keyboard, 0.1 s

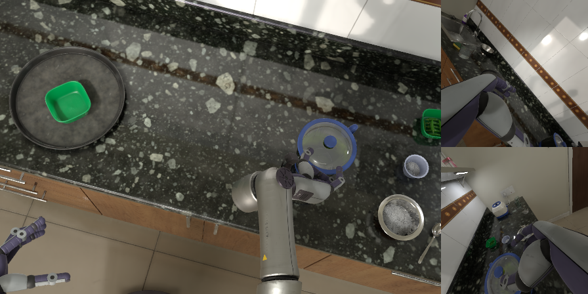R 308 1131 368, 38 52 76, 81 21 -55, 37, tips 16 11 137, 26 92 138, 5 37 99, -11 31 88. L -280 998 136, 84 28 46, 52 -20 -83, 106, tips 17 12 136, 28 -115 137, 6 -116 138, -18 -116 134. Camera 1432, 5 94 34, 100 -5 0

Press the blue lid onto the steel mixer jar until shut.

esc
